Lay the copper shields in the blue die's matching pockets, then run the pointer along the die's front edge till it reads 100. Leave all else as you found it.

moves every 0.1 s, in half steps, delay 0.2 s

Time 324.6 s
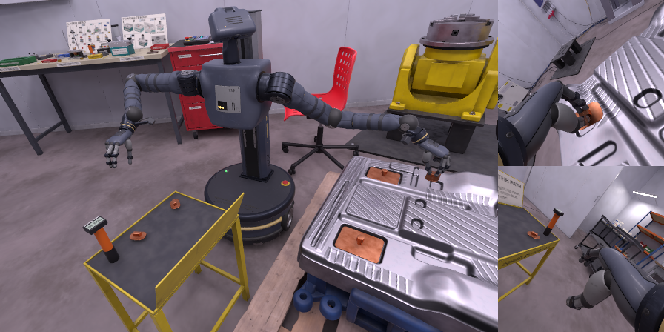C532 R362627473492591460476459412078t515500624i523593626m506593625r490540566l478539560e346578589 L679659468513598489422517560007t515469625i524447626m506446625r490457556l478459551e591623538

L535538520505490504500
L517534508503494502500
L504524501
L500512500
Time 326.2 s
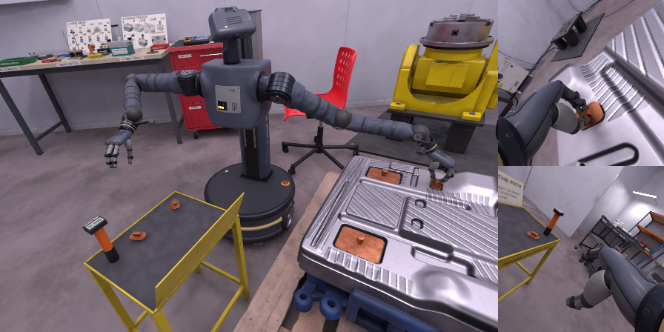C532 R362627473492591460476459412078t515500624i523593626m506593625r490540566l478539560e346578589 L687672473507600495414508551007t515469624i524447625m506446625r490457556l478459551e595621529

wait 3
Lt501493498i499505498m500502499
Lt500499500i500501500m500501500
L500498500t500501500i500499500m500499500
Lt500503500i500497500m500497500
L500496500t500504500i500496500m500496500
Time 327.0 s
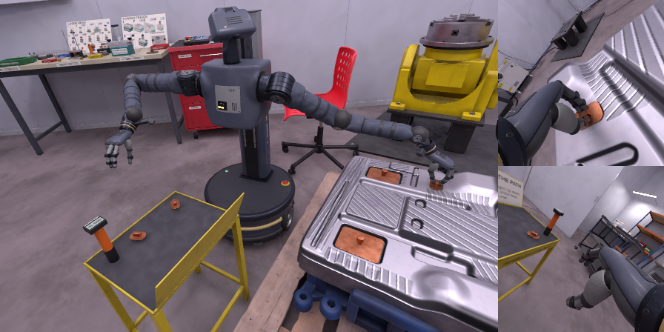C532 R362627473492591460476459412078t515500624i523593626m506593625r490540566l478539560e346578589 L687674473507600495414508551009t515470624i524446626m506445625r490457556l478459551e595621528

L500492500t500507500i500489500m500490500r500501502l500501501
L500480500t500511500i499486500m500484500r500502504l500501503
L496468499498502499500t500507500i500485500r500503505l500502506
L482454491498506496500t500503500i500491500r500501506
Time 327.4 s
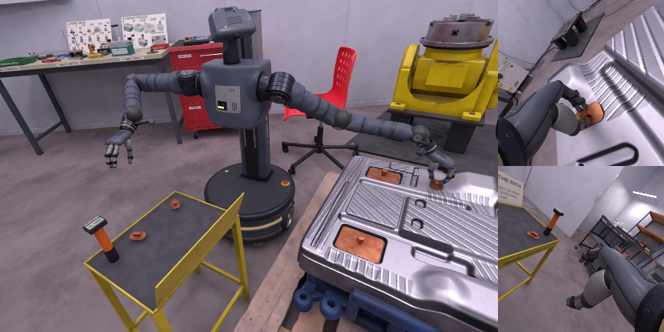C532 R362627473492591460476459412078t515500624i523593626m506593625r490540566l478539560e346578589 L687673473507600495414508551017t515474624i524442626m506441625r490457556l478459551e595621528

L462446481496510492500
L437448467493516489500r500500502l501500502
L419458458490520490500t500499500r500500502
L411466451490522490500r500500502l500500502
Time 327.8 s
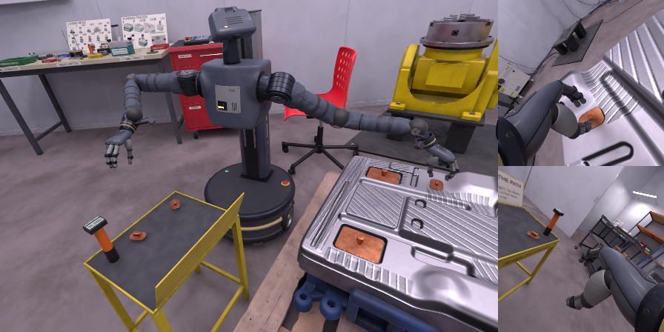C532 R362627473492591460476459412078t515500624i523593626m506593625r490540566l478539560e346578589 L681662470511599492418514556038t515480624i524427626m506427625r490459563l478461557e592623537

L408472449492524491500l500500502
L407476451492524494500r500500502
L405478449494524495500
L406480448494524498500
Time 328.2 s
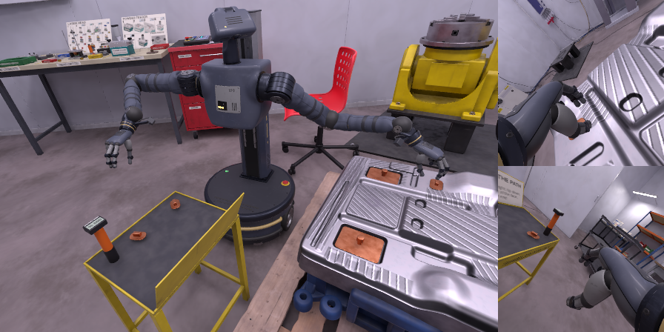C532 R362627473492591460476459412078t515500624i523593626m506593625r490540566l478539560e346578589 L664655460517597485428523566037t515479624i524427626m506427625r490459565l478461559e586627542

L408480446494524498500e491506508
L408480446496524499500
L406482448496524499500
L406482448496524499500
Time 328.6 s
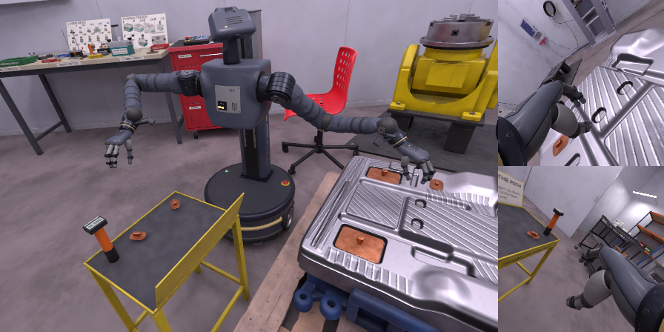C532 R362627473492591460476459412078t515500624i523593626m506593625r490540566l478539560e346578589 L644650448517596477442529576037t515479624i524427626m506427625r490459566l478461559e582630545

L408482449498524499500
L409480447500524500500
L409480447499524502500
L408480449497524500500
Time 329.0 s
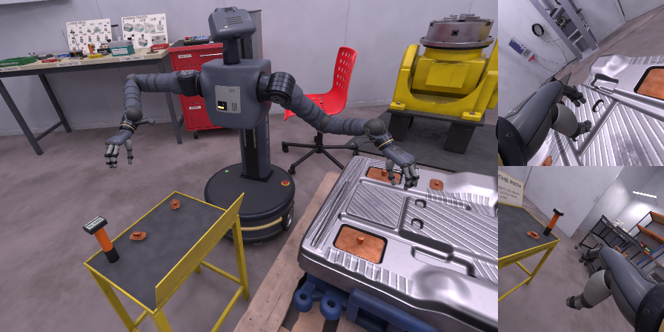C532 R362627473492591460476459412078t515500624i523593626m506593625r490540566l478539560e346578589 L623646437514595472457531585037t515479624i524427626m506427625r490459566l478461559e582632543

L408480449497524500500
L408480449499524502500
L406480448500524500500
L406480448500524500500
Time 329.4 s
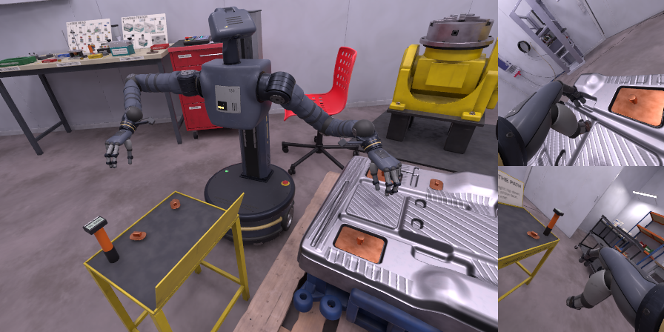C532 R362627473492591460476459412078t515500624i523593626m506593625r490540566l478539560e346578589 L602641425509595469474532591037t515479624i524427626m506427625r490459566l478461559e584632536

L408480449500524500500
L408480452499524502500
L407480453499522502500
L405478457499522502500
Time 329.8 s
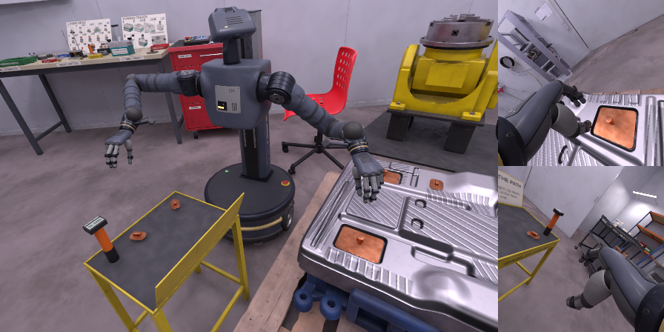C532 R362627473492591460476459412078t515500624i523593626m506593625r490540566l478539560e346578589 L581637413504595468491532594037t515479624i524427626m506427625r490459566l478461559e588631524

L402476460500524500500e515476431
L401476464500524500500e515470428
L400478469499522502500
L398476474499522502500
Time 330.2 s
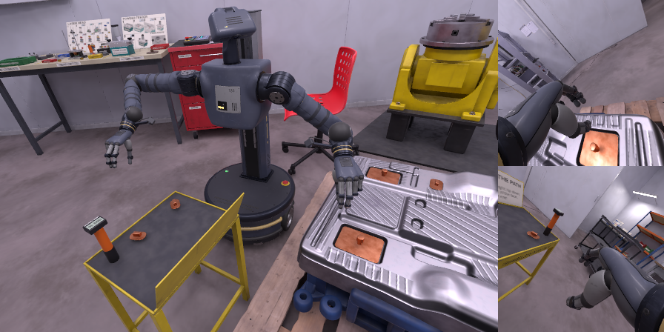C532 R362627473492591460476459412078t515500624i523593626m506593625r490540566l478539560e346578589 L559632403498595468507532594037t515479624i524427626m506427625r490459566l478461559e591627509

L399474480500522500500
L397474486502524501500
L395474492500524503500
L396474498499522502500
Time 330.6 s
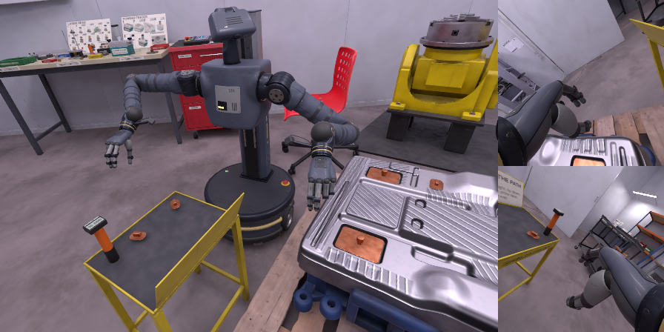C532 R362627473492591460476459412078t515500624i523593626m506593625r490540566l478539560e346578589 L537627397493595469523532592037t515479624i524427626m506427625r490459566l478461559e593620492

L395474502500522503500
L393474508502522501500
L393474514502522501500
L396476520502522501500
